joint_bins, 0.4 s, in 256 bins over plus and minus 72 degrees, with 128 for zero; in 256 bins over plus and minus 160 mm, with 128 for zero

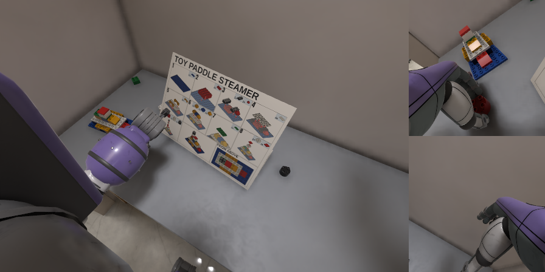R joints 131 44 -62 95 -101 107 -133, 494 -192 599, 0 0 -100, 100 0 0, 96, tips 15 -12 123, 21 106 124, 4 106 125, -13 107 122. L joints 12 25 3 103 -12 -100 95, 328 428 22, 0 0 -100, 12 -99 0, 39, tips 15 -20 125, 23 -74 125, 6 -73 125, -10 -40 66. Torso joints 476. Base. Head 30 55. Camera 127 36 614, 50 29 -82, 50 -87 0

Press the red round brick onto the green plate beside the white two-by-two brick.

128 128 128 128 128 128 128 255 128 128 128 128 128 128 128 128 128 128 128 128 128 128 128 127 128 129 128 64 128 124 128 128 133 128 128 133 128 128 128 128 128 128 128 128 128 128
